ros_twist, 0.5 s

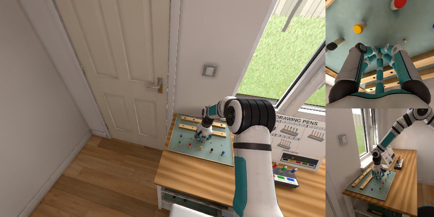R 641 112 36, 0 0 -100, 99 15 0, 22, tips 0 -19 146, 17 -6 147, 11 15 147, -11 15 146, -17 -6 147. Base. Camera 24 211 845, 70 21 -68, 28 -96 0

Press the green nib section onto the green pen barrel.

twist: {linear: {x: -0.001, y: 0.000, z: -0.021}, angular: {x: 0.00, y: 0.00, z: 0.00}}
gripper: {position: 0.000}
thumb: {thumb_x: 0.000, thumb_y: 0.018, thumb_z: 0.002}
index: {index_x: -0.018, index_y: 0.006, index_z: 0.001}
middle: {middle_x: -0.009, middle_y: -0.011, middle_z: 0.001}
ring: {ring_x: 0.009, ring_y: -0.011, ring_z: 0.001}
little: {little_x: 0.017, little_y: 0.007, little_z: 0.001}
cmd_vel: {linear: {x: 0.000, y: 0.000}, angular: {z: 0.000}}
